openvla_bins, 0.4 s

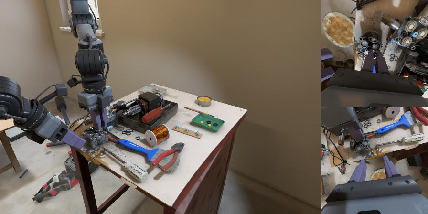R -242 89 571, 37 51 77, 76 32 -57, 50. L -199 56 676, -1 88 47, 58 -38 72, 13. Base. Camera 440, 1 -88 -47

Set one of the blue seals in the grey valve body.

128 128 128 128 128 128 136 120 131 137 128 128 128 35 128 128 128
